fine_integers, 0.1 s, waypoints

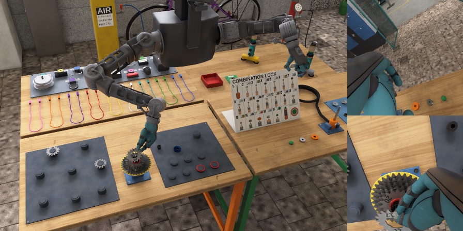R 510 -415 157, 62 -71 -33, -20 26 -94, 0, tips 15 41 124, 23 53 125, 6 54 124, -10 43 56. L 462 402 380, 1 1 -100, -97 -26 -1, 29, tips 16 -17 107, 16 -77 108, 6 -43 74, -10 -40 66. Base. Camera 1591 -625 1303, -71 25 -65, 32 95 2
50979,-41469,15669,-7700,21376,-15041,0,1477,4135,12368,2336,5280,12475,640,5356,12412,-994,4280,5551,46244,40157,37968,-24830,19036,-69,2868,1608,-1656,10669,1593,-7718,10796,634,-4331,7387,-980,-4041,6593,0,0,0

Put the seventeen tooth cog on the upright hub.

50919,-41322,14037,-7701,21394,-15044,0,1695,5799,11702,2121,4524,12157,523,4721,12093,-992,4283,5544,46265,40135,37978,-24833,19041,-78,2905,1600,-1646,10651,1587,-7730,10800,635,-4387,7347,-979,-4073,6538,-2,6,8
